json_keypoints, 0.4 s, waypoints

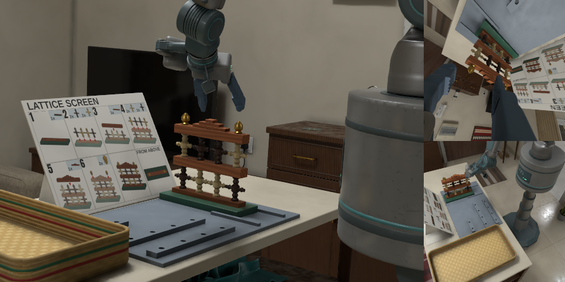R 571 -135 1146, 27 -61 -74, 92 40 1, 70. Base. Camera -258 1245 1329, 50 -85 -17, -86 -51 5
{"arm": {"points": [538.1, -61.3, 1234.6, 529.6, -152.8, 1145.1, 612.4, -116.5, 1145.9]}, "base": [0.0, 0.0, 0.000]}

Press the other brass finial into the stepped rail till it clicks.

{"done": true}
